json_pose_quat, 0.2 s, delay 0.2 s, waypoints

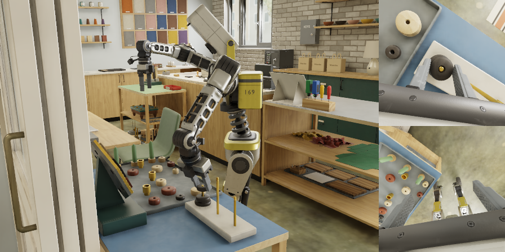R 465 -23 1183, 0 0 -100, 0 -100 0, 110. L 75 591 916, -21 -37 -91, -87 50 0, 42. Base. Camera -126 1788 1417, 19 -95 -23, -98 -19 -3
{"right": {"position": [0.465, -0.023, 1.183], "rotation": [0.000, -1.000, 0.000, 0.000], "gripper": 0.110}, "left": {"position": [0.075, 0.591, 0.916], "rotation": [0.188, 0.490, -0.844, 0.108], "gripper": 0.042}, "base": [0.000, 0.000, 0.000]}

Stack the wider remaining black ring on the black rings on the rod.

{"left": {"position": [0.076, 0.591, 0.895], "rotation": [0.189, 0.490, -0.844, 0.107], "gripper": 0.058}, "base": [0.000, 0.000, -0.001]}
